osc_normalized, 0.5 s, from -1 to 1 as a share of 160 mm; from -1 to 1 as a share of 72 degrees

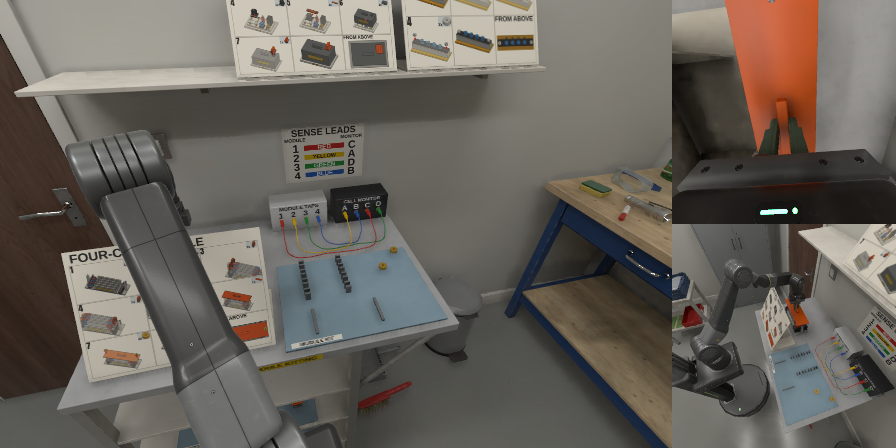R 708 121 142, 0 0 -100, 99 -16 0, 13. Base. Camera -85 -31 711, 75 -30 -58, -37 -93 0

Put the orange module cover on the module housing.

[0.000, 0.000, -0.080, 0.000, 0.000, 0.000, 0.99, 0.000, 0.000, 0.000]
